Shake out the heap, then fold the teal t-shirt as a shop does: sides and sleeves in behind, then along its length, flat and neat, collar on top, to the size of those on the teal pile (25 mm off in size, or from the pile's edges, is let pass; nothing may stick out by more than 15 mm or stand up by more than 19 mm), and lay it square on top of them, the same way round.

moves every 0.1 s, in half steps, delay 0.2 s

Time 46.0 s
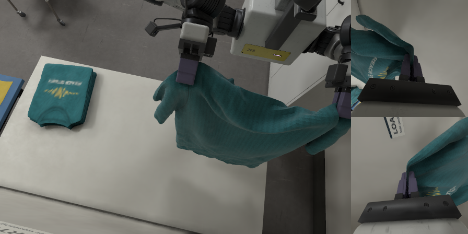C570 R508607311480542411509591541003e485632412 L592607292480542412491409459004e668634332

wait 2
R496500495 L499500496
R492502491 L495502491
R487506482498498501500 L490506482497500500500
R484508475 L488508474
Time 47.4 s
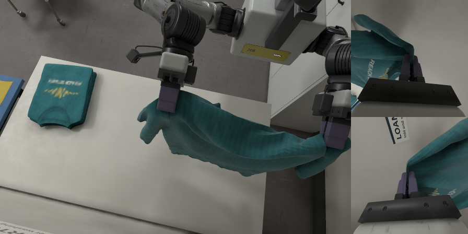C570 R498612296480538410508592537003e485636404 L585612277480538410492408463004e661639329

R465516453494500500500 L477514451
R468514456496500501500e509508474 L480514454494500500500
R472512461496500501500e509504477 L482512460493500501500
R477510467496500501500 L484512466
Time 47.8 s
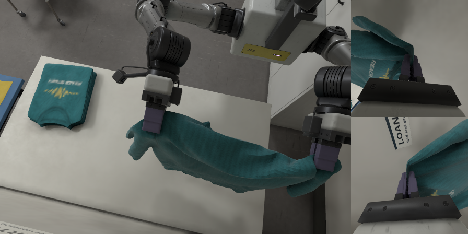C570 R490616285480535408508594534003e486639397 L580616266480535408493406466004e655643328

R481508474 L488508474
R486506480498500501500 L490506479498500501500
R491504487498500501500 L494502487
R495504491 L495502491497500500500
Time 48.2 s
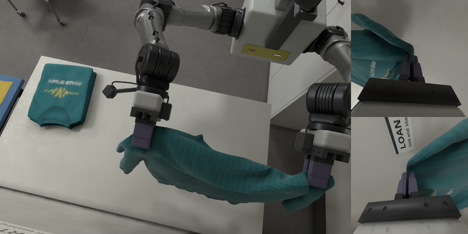C570 R484619277480532407507595531003e487640392 L576619257480532407493405469004e650645328

hold
hold
hold
R498456501498500501500 L502458499
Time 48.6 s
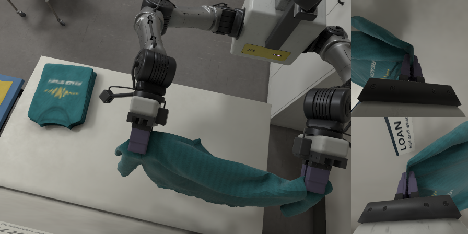C570 R483619275480532407506595531003e488641391 L575619255480531407493405470004e648646328

R498418501497500500500 L503422500
R500434500 L501434502
R499488498 L500486500
R500558500e474518522 L500556500e536526472
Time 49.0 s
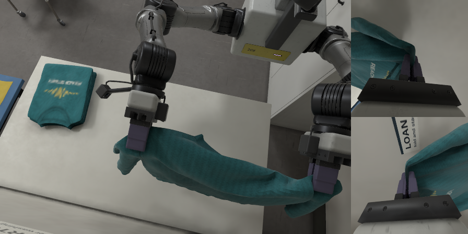C570 R483611275480531407506595530003e492638388 L575611255480531407493405470004e644641332

R500614500e449538538 L500614500e567556449
R498636501 L502638499e567570446
R500592500500500500500 L500592500
R500530500 L500532500
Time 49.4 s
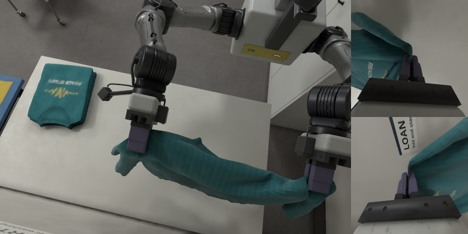C570 R483620275480530407506595530003e488641391 L575620255480530407493405470004e649646328

R500458500 L499458498
R499416498 L500416497
R502428499 L500428500
R500470500 L500472500
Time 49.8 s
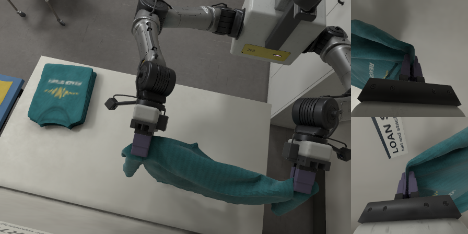C570 R482628275480530407506595530003e484645393 L575629255480531407493405470004e653650325

L501498502500500500500
hold
L500498500
hold
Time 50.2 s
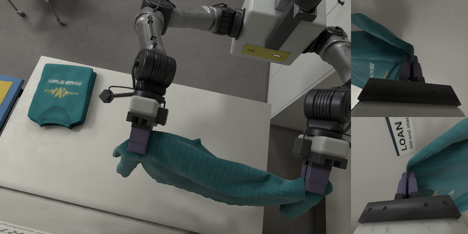C570 R483619275480530407507595530003e488641391 L575619255480531407493405470004e649646328

hold
hold
hold
hold
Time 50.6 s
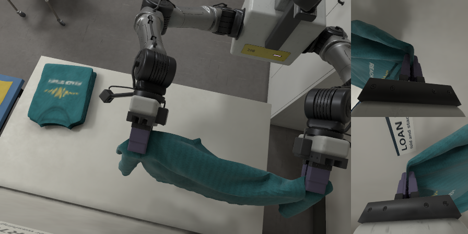C570 R483619275480530407506595530003e488641391 L575619255480531407493405470004e649645328

hold
hold
hold
hold
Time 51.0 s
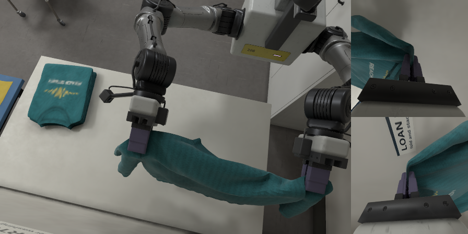C570 R483619275480530407506595530003e488641391 L575619255480531407493405470004e649645328

hold
hold
hold
hold
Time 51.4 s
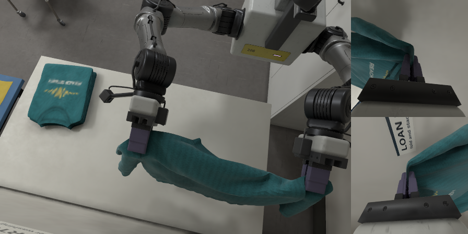C570 R483619275480530407507595530003e488641391 L575619255480531407493405470004e649645328

hold
hold
hold
hold
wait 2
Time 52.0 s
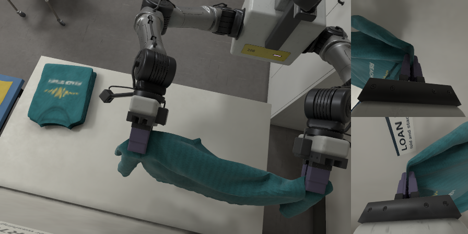C570 R483619275480530407507595530003e488641391 L575619255480531407493405470004e649645328

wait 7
R499500496 L498500494498500501500
R498500488 L497500487
R496502477498500501500 L495502478497500500500
R494504471496500501500 L494502471496500501500
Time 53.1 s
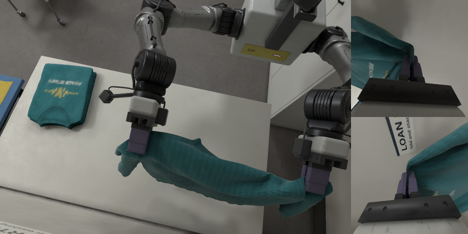C570 R482619274480530407506595530003e488641391 L575619254479531407494405470004e648646328

R492508462496500501500 L492506462496500501500
R491510458494500502500e520502468 L491508458493500501500
R489514454494500502500 L491512455493500501500
R491516455493500501500 L491516455493500501500
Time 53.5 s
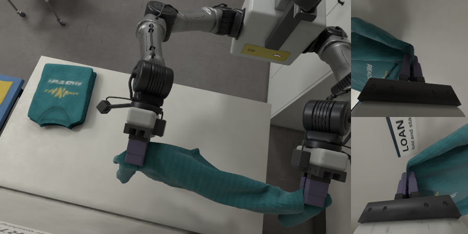C570 R481620267480528406506596528003e491642385 L573620247479529406494404472004e644647329

R492520460493500501500 L490520461491500502500
R493522467493500501500 L493520467491500502500
R494524474494500502500 L495524473493500501500
R495526478494500502500 L495526478493500501500
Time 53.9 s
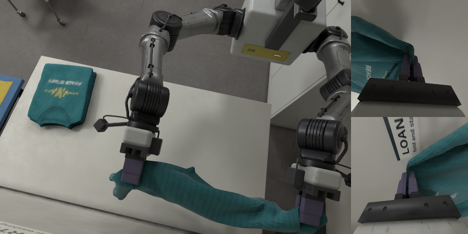C570 R479624259480524405505597524003e495645378 L572623239479524405495403477004e637650330

R495526485493500501500 L494526484491500502500
R497528490493500501500 L497528490494500502500
R497532497 L500534497496500501500
R501538502 L501536502
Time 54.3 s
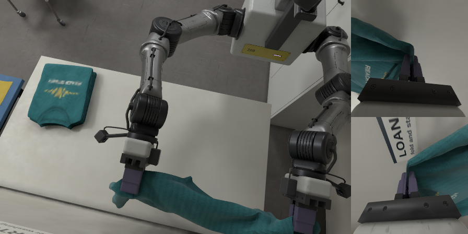C570 R478630254479519404504598518003e495649375 L570630234479518404496402482004e635654329

R502546506 L501544504e533518480
R502548509 L501548507
R502548512e478508521 L503550510
R503544513 L503544513503500500500
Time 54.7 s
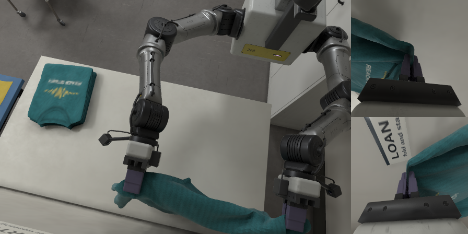C570 R478638255479518404504598517003e491652377 L570638235479517404496401484004e641658325

R504540523503500500500 L505538522504500499500
R507536533507500499500 L508536530504500499500
R509532545506500498500 L509534542506500498500
R510532549506500498500 L510534549507500499500
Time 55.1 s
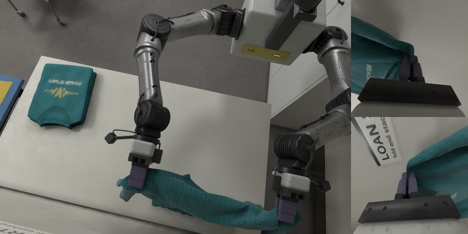C570 R479648259479519404504598519003e486654382 L571647239479519404496402482004e648663321

R510534552507500499500 L510536552507500499500
R513538552509498498500 L512538551509500498500e535506491
R512542551509498498500 L512540551510500497500e532504494
R510544552512500498500 L512544551510500497500
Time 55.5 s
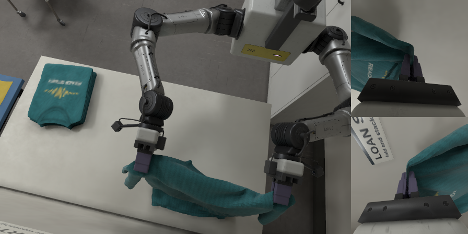C570 R482655269479524405505597523003e479656392 L574655249479523405495403477004e657666318

R510548552512500498500 L510548552512498498500
R511548553512500498500 L510548555512498498500
R511550553512500498500e481514542 L511548553512500498500
R513550555510500497500e483514541 L513550555510500497500
